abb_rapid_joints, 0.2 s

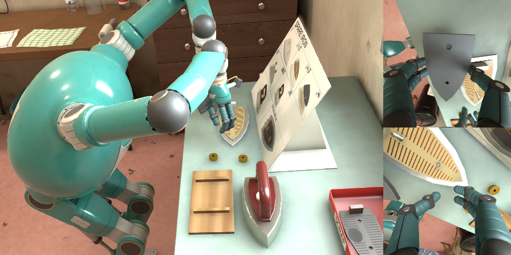R joints 142 64 -88 112 -67 87 -50, 455 -100 56, 2 -2 -100, 60 -80 3, 25, tips 0 -22 145, 12 21 147, -12 21 146. L joints 147 63 -91 117 -62 82 69, 415 76 57, -2 -2 -100, 98 -22 -1, 74, tips 0 47 145, 12 -45 147, -12 -42 147. Torso joints 321. Base. Camera 495 -1163 830, -10 80 -59, 99 5 -9
T_ROB_R: MoveAbsJ [142.3,63.5,-88.3,111.5,-67.0,87.1,-50.1], vmax, fine, tool0;
T_ROB_R: g_MoveTo 25.3;
T_ROB_R: Set_thumb [0.0,-21.6,145.0];
T_ROB_R: Set_index [11.5,20.8,146.7];
T_ROB_R: Set_middle [-11.5,20.8,146.4];
T_ROB_L: MoveAbsJ [146.9,62.8,-91.3,116.8,-61.9,81.6,68.9], vmax, fine, tool0;
T_ROB_L: g_MoveTo 73.8;
T_ROB_L: Set_thumb [0.0,47.2,145.4];
T_ROB_L: Set_index [11.5,-45.0,146.5];
T_ROB_L: Set_middle [-11.5,-42.4,146.6];
Set_torso [321.3];
Set_base [0.0,0.0,0.0];

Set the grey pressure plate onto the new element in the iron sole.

T_ROB_R: MoveAbsJ [140.1,73.2,-86.8,117.6,-67.3,88.2,-65.7], vmax, fine, tool0;
T_ROB_R: g_MoveTo 25.0;
T_ROB_R: Set_thumb [0.0,-21.4,144.9];
T_ROB_R: Set_index [11.5,20.6,146.6];
T_ROB_R: Set_middle [-11.5,20.7,146.3];
T_ROB_L: MoveAbsJ [148.6,54.0,-91.7,110.9,-60.8,79.6,77.6], vmax, fine, tool0;
T_ROB_L: g_MoveTo 59.0;
T_ROB_L: Set_thumb [0.0,5.9,135.4];
T_ROB_L: Set_index [11.5,-11.3,140.5];
T_ROB_L: Set_middle [-11.5,-10.9,139.6];
